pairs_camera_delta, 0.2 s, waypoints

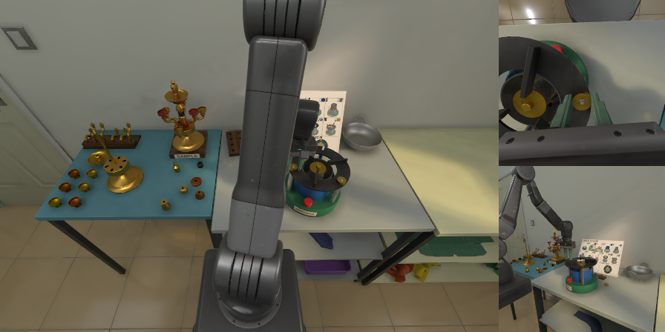R 159 1 808, 0 67 74, -100 5 -4, 29. Base. Head 0 48. Camera 1575, 0 -67 -74

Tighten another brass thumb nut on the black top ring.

position x=-1 y=+0 z=-1 rotation rx=-0.1 ry=+0.2 rz=+0.3 grip=-3 | base forward=+0 left=+0 turn_left=+0.0 | head pan=+0.0 tilt=-0.2
